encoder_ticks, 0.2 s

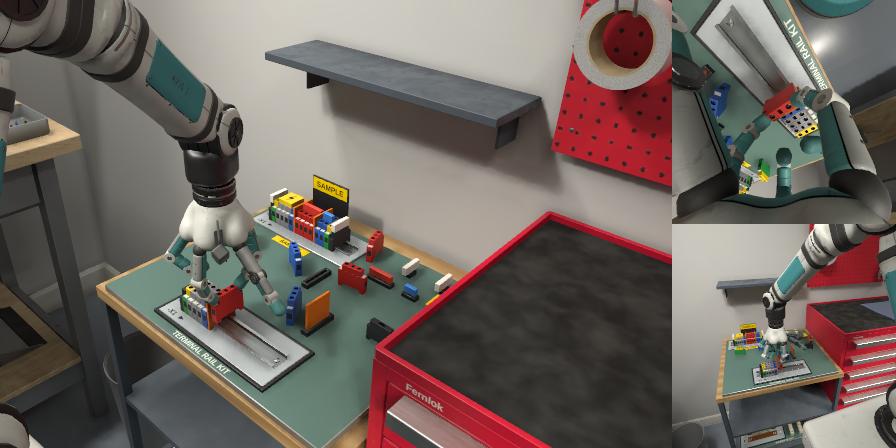R joints -21 18 112 0 49 -65, 511 172 96, 0 0 -100, 8 100 0, 104, tips 0 -126 122, 25 -8 148, 16 22 108, -16 22 108, -24 -8 148. Torso joints 594. Base. Camera 4 -411 650, 70 51 -50, 61 -80 3
1812,2258,3326,2047,2606,1312,104,0,-126,122,25,-8,148,16,22,108,-16,22,108,-24,-8,148,594,0,0,2048

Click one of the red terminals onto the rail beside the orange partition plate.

1811,2267,3329,2047,2594,1312,104,0,-126,122,15,-7,144,16,22,108,-16,22,108,-15,-8,144,594,0,0,2048
